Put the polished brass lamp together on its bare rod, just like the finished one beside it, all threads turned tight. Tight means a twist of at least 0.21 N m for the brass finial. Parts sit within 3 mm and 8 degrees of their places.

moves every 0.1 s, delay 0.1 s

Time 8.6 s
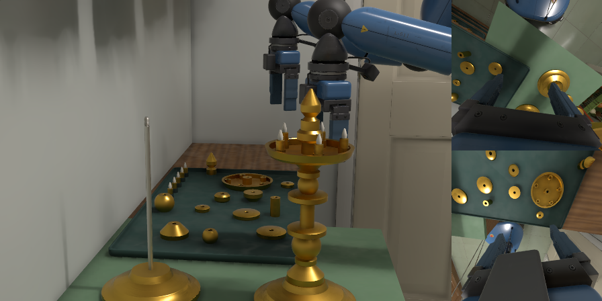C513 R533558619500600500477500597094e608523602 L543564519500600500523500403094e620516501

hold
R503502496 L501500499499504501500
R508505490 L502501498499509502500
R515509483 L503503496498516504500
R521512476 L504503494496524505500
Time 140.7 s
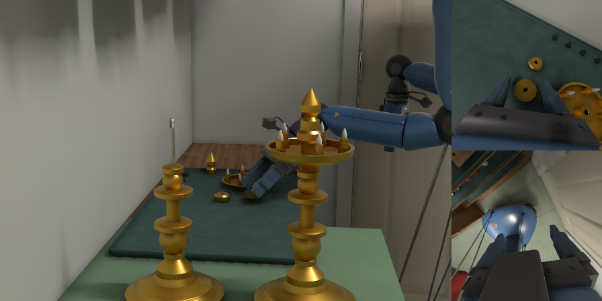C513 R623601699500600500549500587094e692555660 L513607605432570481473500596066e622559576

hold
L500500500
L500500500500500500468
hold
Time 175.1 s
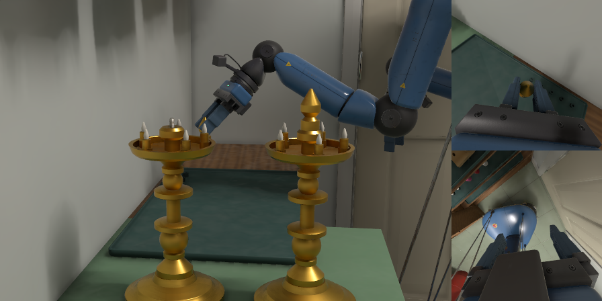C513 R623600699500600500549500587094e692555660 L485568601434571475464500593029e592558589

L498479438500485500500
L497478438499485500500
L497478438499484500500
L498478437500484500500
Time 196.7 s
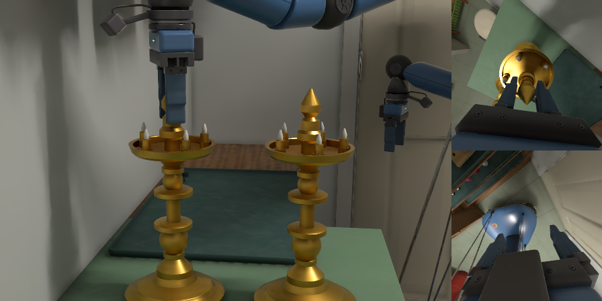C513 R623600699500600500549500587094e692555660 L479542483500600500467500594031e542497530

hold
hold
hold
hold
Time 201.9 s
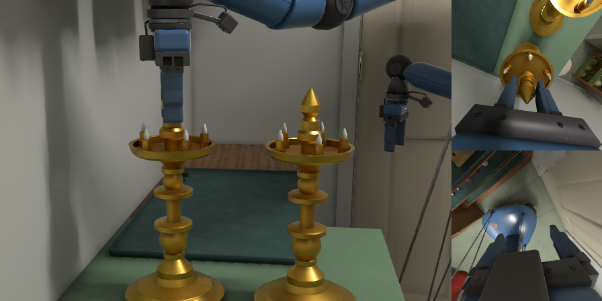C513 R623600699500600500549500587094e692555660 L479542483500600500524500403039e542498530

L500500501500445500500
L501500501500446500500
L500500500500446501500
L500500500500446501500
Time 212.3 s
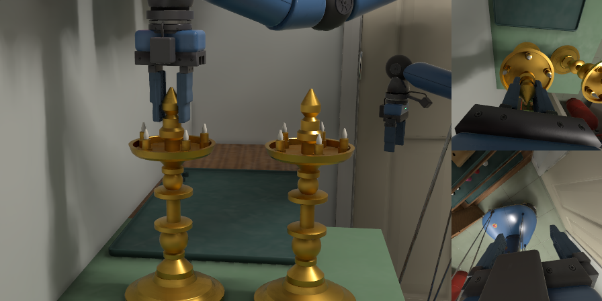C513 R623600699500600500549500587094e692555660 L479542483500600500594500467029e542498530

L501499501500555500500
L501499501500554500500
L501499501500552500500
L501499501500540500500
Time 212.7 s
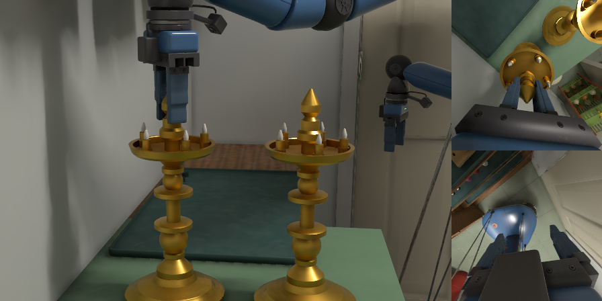C513 R623600699500600500549500587094e692555660 L479542483500600500541500409029e542498530

L501499500500526500500
L500499500500490500500
hold
hold
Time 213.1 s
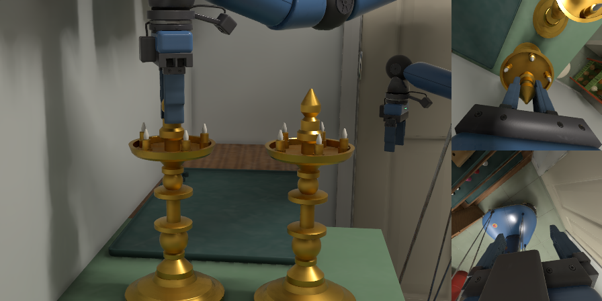C513 R623600699500600500549500587094e692555660 L479542484500600501528501404029e543498530

hold
hold
L500499500500510500500
L500499500500522500500
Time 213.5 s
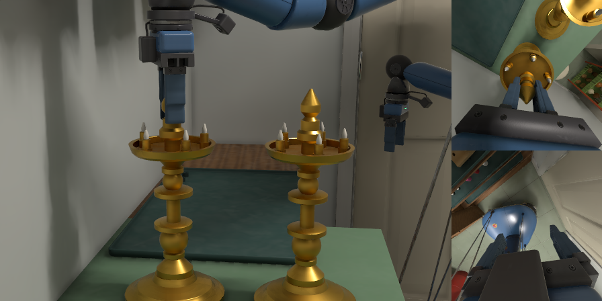C513 R623600699500600500549500587094e692555660 L479542484500600501523501403029e543498530

L500499500500528500500
L500499500500527500500
L500499500500517500500
hold
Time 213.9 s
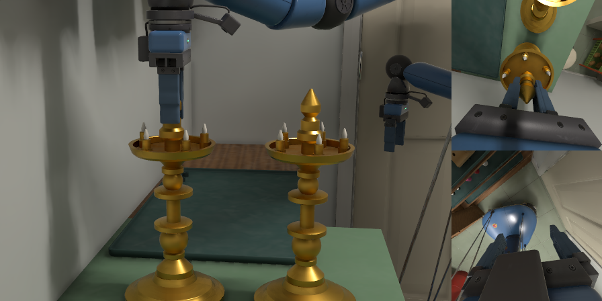C513 R623600699500600500549500587094e692555660 L479542483500600501490501401029e542497530

L500499500500503500500
hold
hold
hold
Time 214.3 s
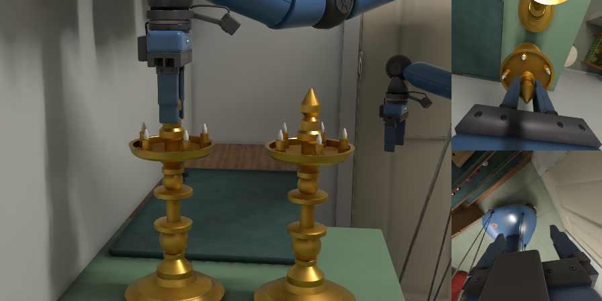C513 R623600699500600500549500587094e692555660 L479542483500600501488501401029e542497530

hold
hold
hold
hold
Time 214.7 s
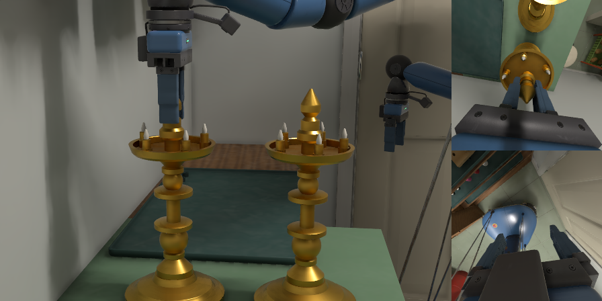C513 R623600699500600500549500587094e692555660 L479542483500600501488501401029e542497530

L500498500500501500513
hold
hold
hold
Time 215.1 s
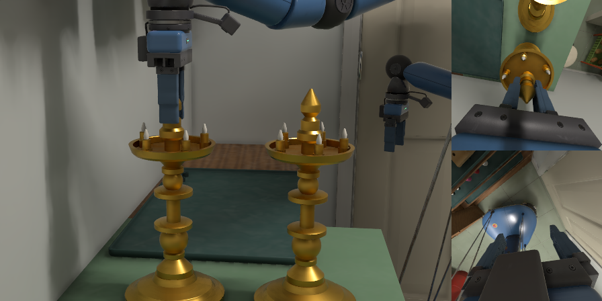C513 R623600699500600500549500587094e692555660 L479542483500600500488501401029e542497530

hold
L501501501500501500500
hold
hold
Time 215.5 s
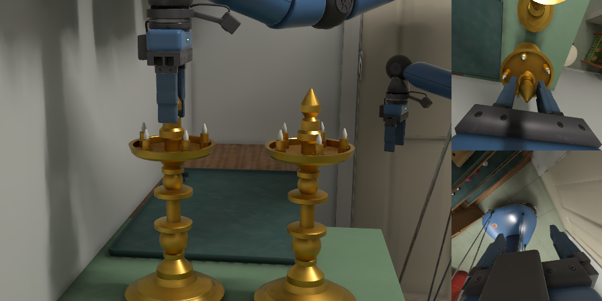C513 R623601699500600500549500587094e692555660 L479542484500600500487500401042e542497530

hold
L500494499498500502540
L499488499496500505540
L498482499494500508540
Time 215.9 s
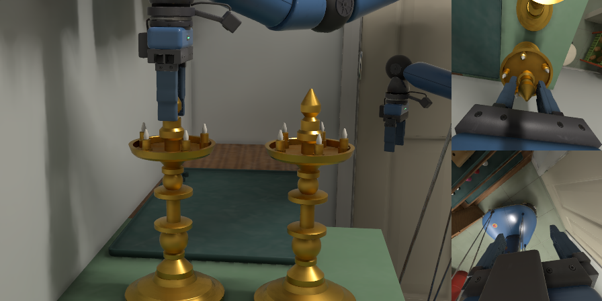C513 R623600699500600500549500587094e692555660 L479539483496600497487497401042e543501531

L498477498493500510540
L498472498491500512540
L498470498490500513537
L498471499491500512500
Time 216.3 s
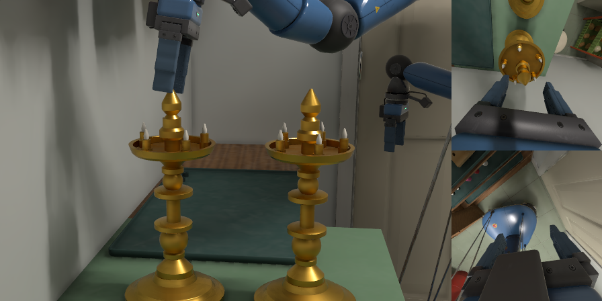C513 R623600699500600500549500587094e692555660 L478528482479596484489481402086e546510533

L501474501492500511500
L508480506493500510500
L516487512493500509500
L524491518493500510500
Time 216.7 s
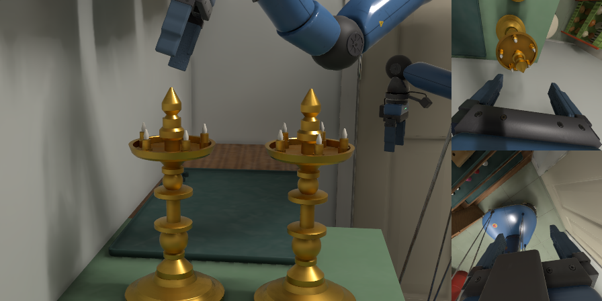C513 R623600699500600500549500587094e692555660 L481519485464589473493469405094e551519537

L531492523492500510500
L532493523493500510500
L528495521494500508500
L520497515496500506500
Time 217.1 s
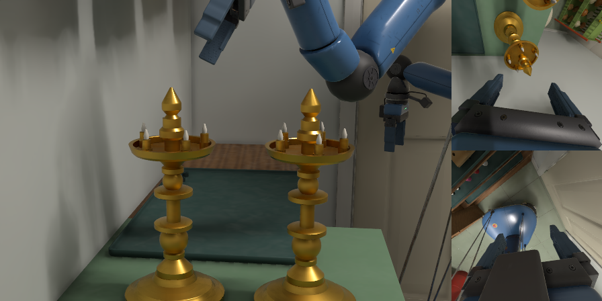C513 R623600699500600500549500587094e692555660 L494515495452579463499457409094e560534544

L512498509497500504500
L505499504
L501500501
hold
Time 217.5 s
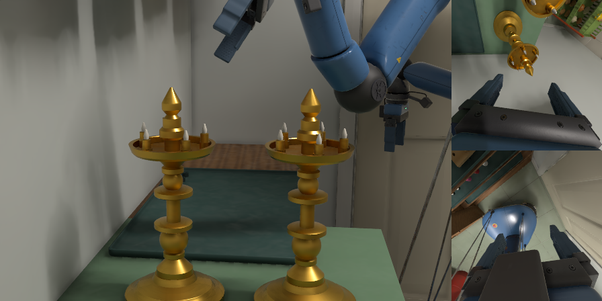C513 R623600699500600500549500587094e692555660 L498515498449577461500455411094e563537546

hold
hold
hold
hold
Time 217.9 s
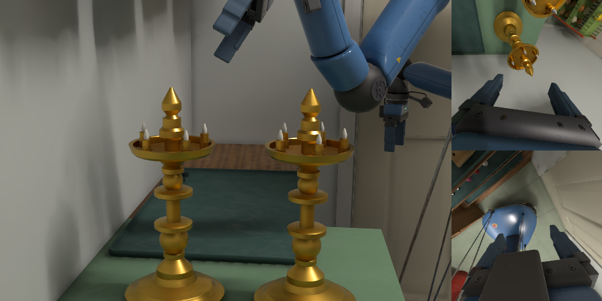C513 R623600699500600500549500587094e692555660 L498515497449577461500455411094e563537546

hold
hold
hold
hold
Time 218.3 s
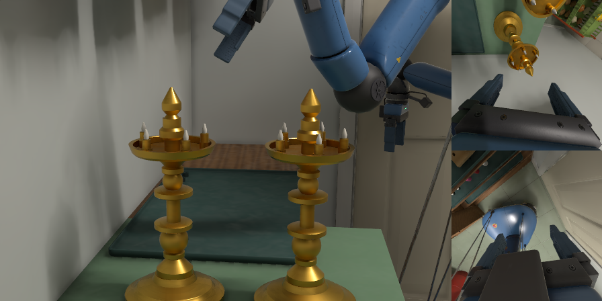C513 R623600699500600500549500587094e692555660 L498515497449577461500455411094e563537546

hold
hold
hold
hold
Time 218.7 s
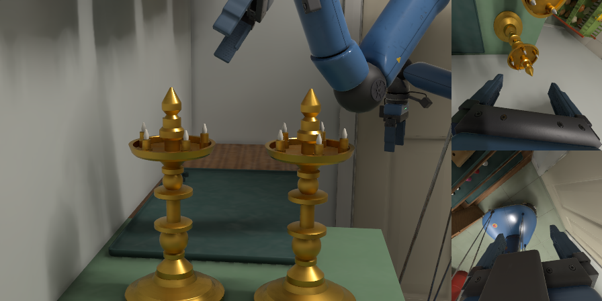C513 R623600699500600500549500587094e692555660 L498515497449577461500455411094e563537546

hold
hold
hold
hold
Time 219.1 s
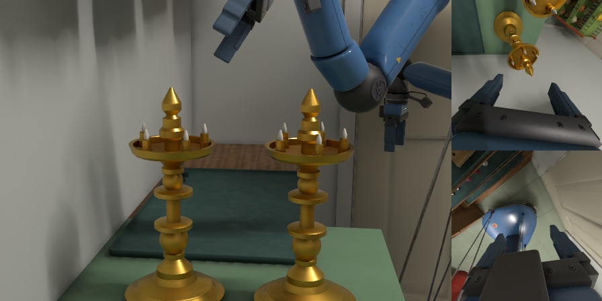C513 R623600699500600500549500587094e692555660 L498515497449577461500455411094e563537546

done
